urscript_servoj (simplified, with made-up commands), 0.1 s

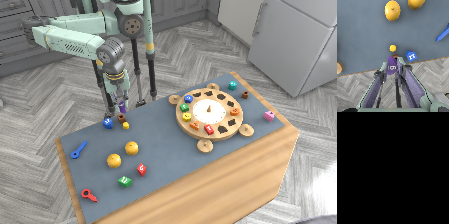R joints 97 97 -78 132 -77 95 48, 527 -174 114, 0 -1 -100, -19 -98 1, 21. Torso joints 575. Base. Camera 1205 -324 838, -58 31 -75, 47 88 0
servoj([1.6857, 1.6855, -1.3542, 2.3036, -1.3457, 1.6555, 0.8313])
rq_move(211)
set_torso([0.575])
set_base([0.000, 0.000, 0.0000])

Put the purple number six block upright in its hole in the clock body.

servoj([1.5278, 1.6715, -1.3363, 2.3692, -1.3264, 1.6574, 0.7248])
rq_move(231)
set_base([0.000, 0.000, -0.0001])
